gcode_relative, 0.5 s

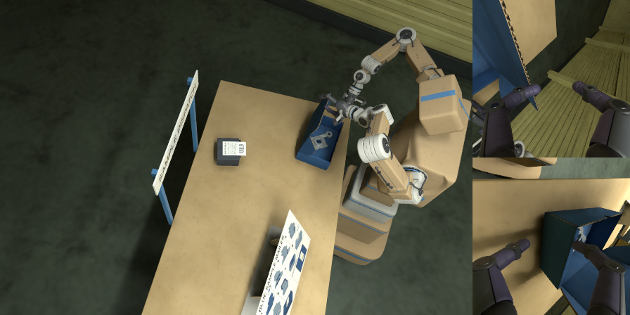R 353 -158 862, 8 65 -75, -11 76 64, 64, tips 0 -41 141, 0 41 142. L 458 -2 1132, 77 -35 -53, 57 3 82, 48, tips 0 41 141, 0 -24 137. Base. Camera 479 1085 2525, 14 -43 -89, -91 -41 6

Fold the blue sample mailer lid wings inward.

T1 G91 G1 X0.6 Y0.0 Z-0.3 A0.0 B0.0 C0.0 S62.7
T2 G91 G1 X-18.1 Y-1.3 Z-37.5 A0.0 B-1.6 C-0.2 S85.4
T2 M100 (index) 0.0 -17.0 -0.6
